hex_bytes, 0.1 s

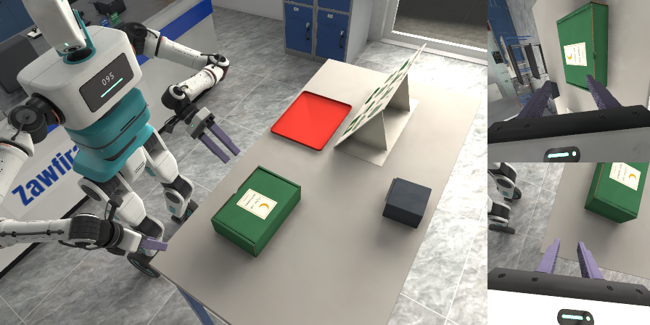R -365 898 484, 34 89 29, 87 -17 -47, 40. L -142 829 752, 63 62 -47, -49 79 37, 80. Base. Camera 1818, -9 75 65, 99 12 0

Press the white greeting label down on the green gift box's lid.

done
